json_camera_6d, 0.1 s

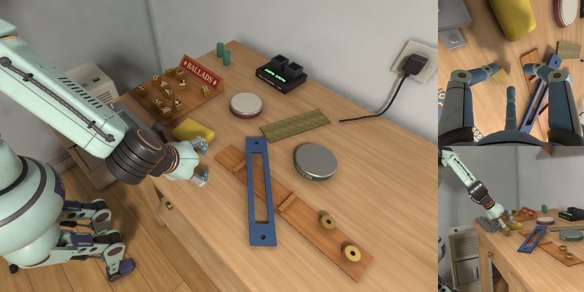R -57 44 650, 33 11 94, 94 -8 -32, 50, tips 0 -33 146, 28 16 146, -28 16 146. Base. Camera 1577, 0 -63 -78
{"arm": {"position": [-0.057, 0.044, 0.650], "rotation": [-0.042, -0.991, 0.130, 0.944, -0.082, -0.318], "gripper": 0.050, "thumb": [0.000, -0.033, 0.146], "index": [0.028, 0.016, 0.146], "middle": [-0.028, 0.016, 0.146]}, "base": [0.000, 0.000, 0.000]}

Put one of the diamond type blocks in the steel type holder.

{"arm": {"position": [-0.053, 0.042, 0.654], "rotation": [0.033, -0.919, 0.393, 0.984, -0.039, -0.173], "gripper": 0.053, "thumb": [0.000, -0.034, 0.146], "index": [0.030, 0.017, 0.146], "middle": [-0.030, 0.017, 0.146]}, "base": [0.000, 0.000, 0.000]}
